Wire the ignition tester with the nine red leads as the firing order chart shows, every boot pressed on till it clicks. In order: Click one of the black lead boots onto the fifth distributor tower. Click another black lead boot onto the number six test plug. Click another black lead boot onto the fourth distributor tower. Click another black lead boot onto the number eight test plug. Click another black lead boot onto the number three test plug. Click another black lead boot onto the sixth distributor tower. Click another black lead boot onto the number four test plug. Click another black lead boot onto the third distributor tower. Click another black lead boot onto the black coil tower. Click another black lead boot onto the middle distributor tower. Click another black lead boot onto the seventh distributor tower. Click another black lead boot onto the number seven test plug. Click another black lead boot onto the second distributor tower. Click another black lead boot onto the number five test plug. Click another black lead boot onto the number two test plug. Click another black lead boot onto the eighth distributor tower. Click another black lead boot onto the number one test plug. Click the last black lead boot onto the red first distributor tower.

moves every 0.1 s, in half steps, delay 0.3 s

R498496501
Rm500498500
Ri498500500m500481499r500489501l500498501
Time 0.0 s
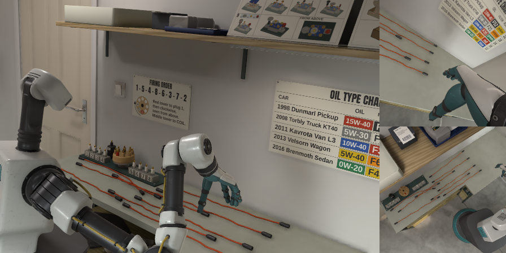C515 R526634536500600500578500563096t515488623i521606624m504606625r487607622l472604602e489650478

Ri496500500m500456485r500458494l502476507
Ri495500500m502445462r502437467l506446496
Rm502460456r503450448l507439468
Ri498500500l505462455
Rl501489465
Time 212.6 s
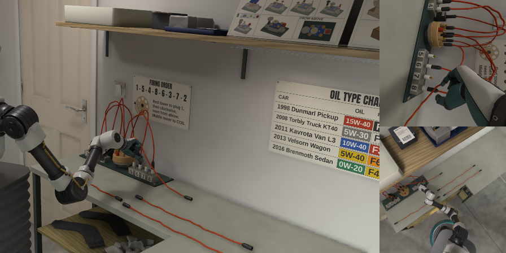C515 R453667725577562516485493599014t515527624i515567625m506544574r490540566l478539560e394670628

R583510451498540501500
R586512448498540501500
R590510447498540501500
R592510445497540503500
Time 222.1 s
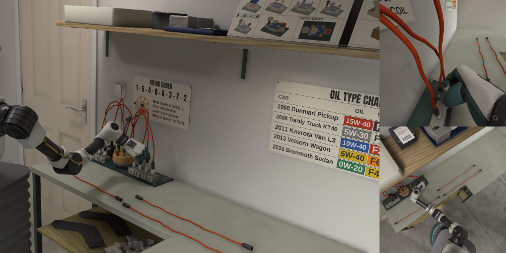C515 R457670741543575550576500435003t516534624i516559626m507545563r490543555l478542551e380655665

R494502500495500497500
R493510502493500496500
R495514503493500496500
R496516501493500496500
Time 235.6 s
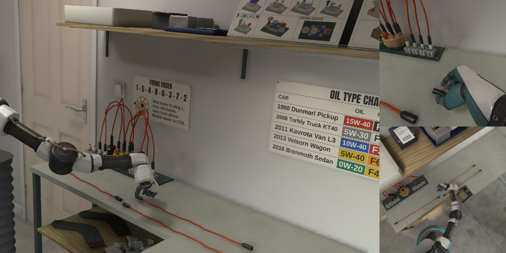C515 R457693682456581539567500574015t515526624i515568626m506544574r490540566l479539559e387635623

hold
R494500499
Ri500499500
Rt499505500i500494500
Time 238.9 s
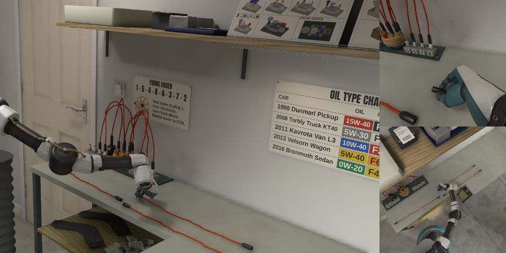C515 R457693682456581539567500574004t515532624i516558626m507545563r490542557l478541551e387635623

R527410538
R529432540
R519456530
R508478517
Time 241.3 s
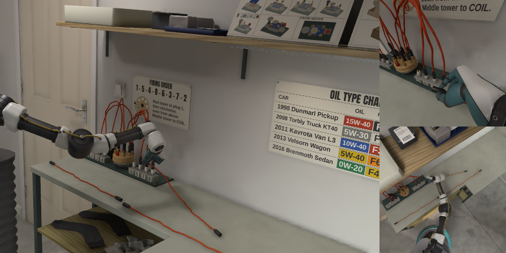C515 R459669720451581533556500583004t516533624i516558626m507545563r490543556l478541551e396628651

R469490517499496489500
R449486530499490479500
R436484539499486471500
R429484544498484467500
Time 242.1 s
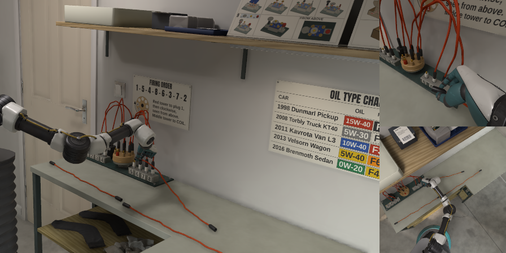C515 R448667728464589528547492588004t516533624i516558626m507545563r490543556l478541551e395629638

R444488533499484465500
R446488534499484465500
R446490532497482462500
R448490532497482462500
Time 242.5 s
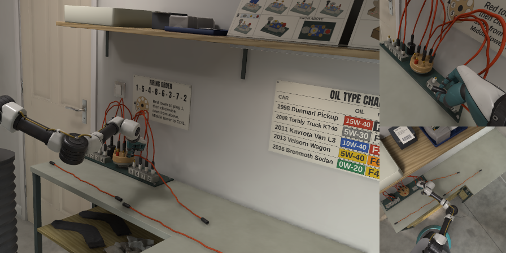C515 R437665735485596523533483593004t517533624i516558626m507545563r490543556l478541551e394629634

R448490532497482462500
R449490530497484464500
R449492530497482464500
R449490530497482462500
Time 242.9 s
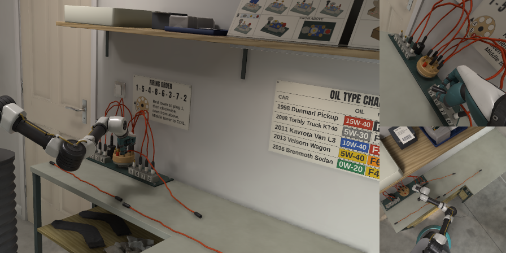C515 R428664742507598521517478596004t517533624i516558626m507545563r490543556l478541551e391637636

R449492530497482462500
R449492530497484462500
R449492530497484464500
R446492532497484464500
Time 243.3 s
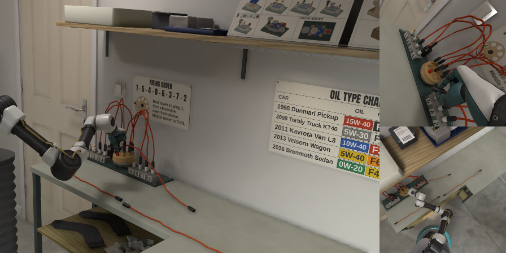C515 R419662748529593521500478598004t517533624i516558626m507545563r490543556l478541551e383651644

R446492534497482464500
R445492536497482462500
R445492538497482462500t500518494l500501500
R444494541497484462500
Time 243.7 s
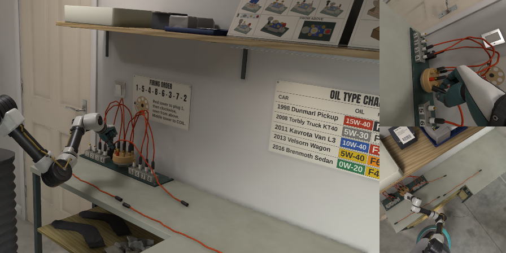C515 R411661754549584524484482597004t517533624i516558626m507545563r490543556l478541551e370665656

R448494549497484462500
R472500561497482462500
R504508567497484464500
R538514559498490477500
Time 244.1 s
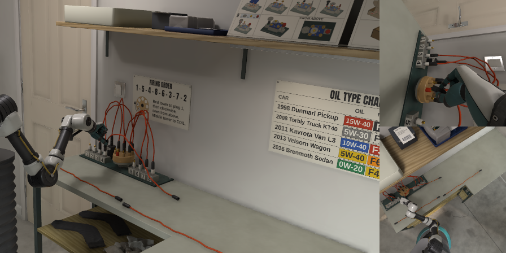C515 R401660762565570529469490594004t517533624i516558626m507545563r490543556l478542551e350674670

R555518545t500520493i503481493
R553512528500498498500t500524491i504478491
R537508518t501527489i505474488
R518502509t502530487i506470485
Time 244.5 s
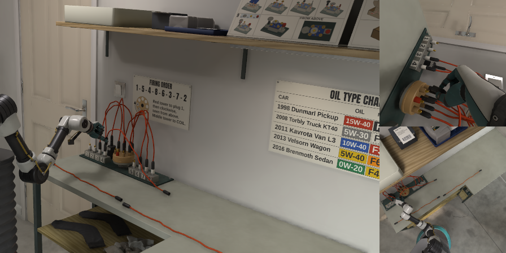C515 R401661774576555535458500591004t517533624i516558626m507545563r490543556l478542551e340674681

R509500504t501523491i504477490l500500499
Rt500517494i503482493
R500498500
Rl501500500
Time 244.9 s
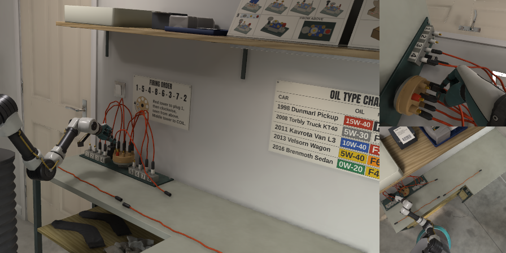C515 R409663779576555535458500591003t516534624i516558626m507545563r490543556l478542551e347671682

hold
hold
hold
hold
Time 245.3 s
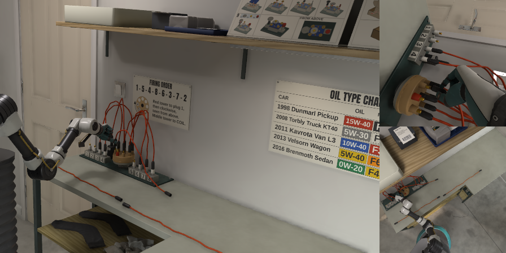C515 R410664779576555536458500591003t516533624i516558626m507545562r490543556l478542550e347671682

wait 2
R498502500499500496500
R499508498498500491500
R499514498501500494500
R499516496504500499500
R501514494510500502500
R500510494512500503500
R499506496507500504500t501519493i504480492
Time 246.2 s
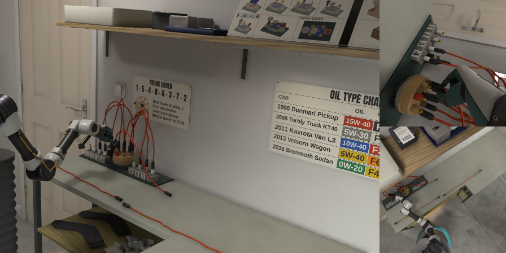C515 R410666779578552535458501591003t516533624i516558626m507545562r490543556l478542550e346671681

R499504498t502523492i505476490
Rt502526489i505473487
Rt503529487i505470485
Rt504532485i507467483
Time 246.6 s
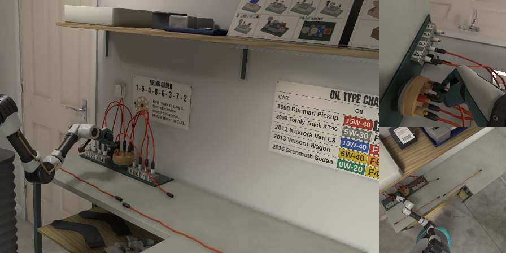C515 R410668779577551539458495590003t516534624i516558626m507545562r490543556l478542550e347673678

Rt504535483i507464480
hold
R499504498502500500500
R499510496507500504500i507464480
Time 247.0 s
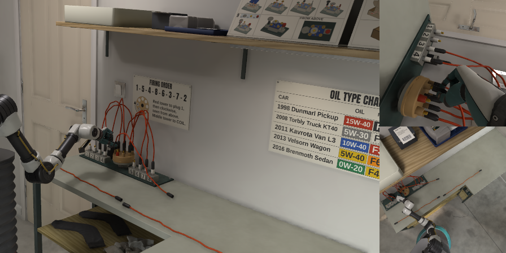C515 R410668779576551539458494590002t516534624i516558626m507545562r490543556l478542550e347673677

R500516494513500507500
R500522492515500508500
R500528492513500507500
R501530494509500506500
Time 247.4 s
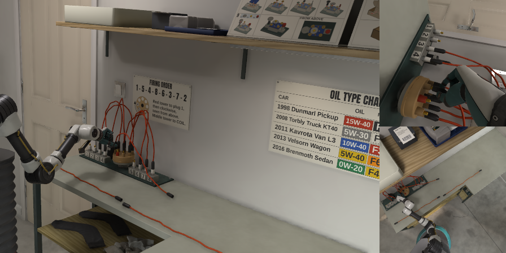C515 R410668779576551540458492590002t515534624i516558626m507545562r490543556l478542550e347673676

R501532494503500505500
Rt508532484
R501524496
Rt508530485i508461478
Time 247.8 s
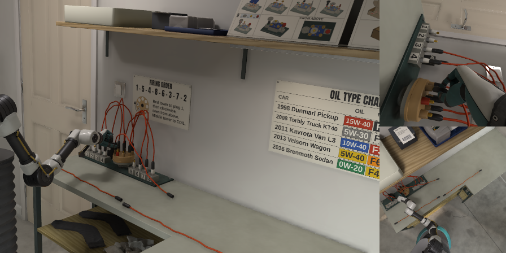C515 R410670778574549546458481589001t512536623i515559626m507545562r490543556l478542550e348674671

hold
hold
R500516498491500502500
R498506500486500498500
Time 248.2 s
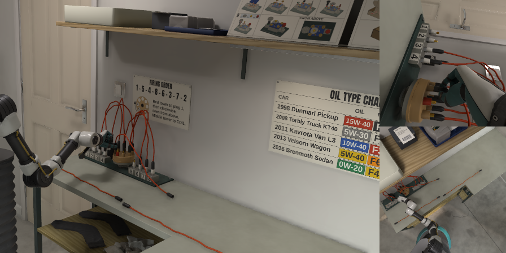C515 R410670778574548547458479588000t511538622i515561627m507545562r490543556l478542550e348675671

R498498501481502495500
R498490501481502495500
R496490501484500496500
Rt505531484i508461479
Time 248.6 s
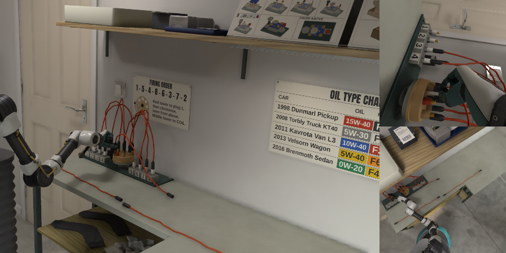C515 R410670778574549546458482589000t511538622i515561627m507545562r490543556l478542550e348674672

Ri507463480
Rt502524489i505469486
Rt502527488i506467484
Rt503532484i507462480
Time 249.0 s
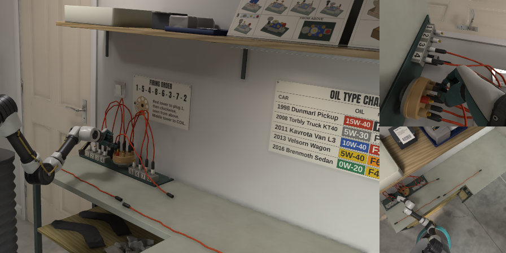C515 R410669778575552541457491590001t514537623i516560626m507545562r490543556l478542550e347673675

R498496500i507462479
R498496501t502522491i504474489
R498496501t500506498i501494498
Rt500499500i500502500
Rt500497500i500504500
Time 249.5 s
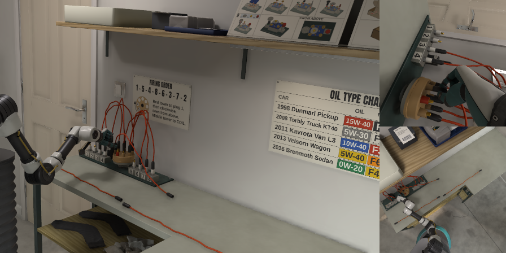C515 R410669779575552541457491590001t514536623i516560626m507545562r490543556l478542550e347673676

Rt500494500i499507500m500500501r500499501l500499501
Rt501492500i499506499m500499505r500498504l500498504
Rt501494500i499503499m500499504r500499503l501498506
Rt501498500i500500499m500499507r500499506l501499504
